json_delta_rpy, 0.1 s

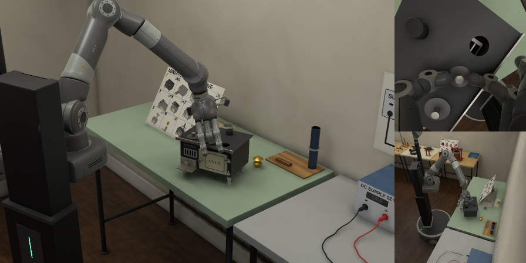R 532 -291 167, 11 -20 -97, -86 -51 1, 24, tips 0 -25 158, 30 101 173, 0 22 160, -30 101 173. Base. Camera -1129 -1229 1057, 78 47 -41, 52 -86 0

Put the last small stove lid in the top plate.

{"arm": {"grip": 0.18, "index": {"index_x": 0.0, "index_y": 3.0, "index_z": -2.6}, "ring": {"ring_x": 0.0, "ring_y": 3.0, "ring_z": -2.1}}}
